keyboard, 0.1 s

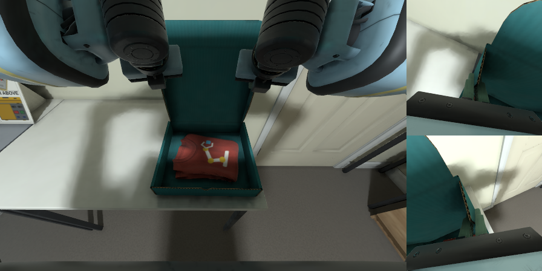R 143 189 356, 17 71 68, 97 0 -24, 6. L -119 181 359, -17 70 69, 97 0 24, 4. Base. Head 0 49. Camera 424, 0 75 66, 100 0 0

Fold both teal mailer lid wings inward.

L> z3
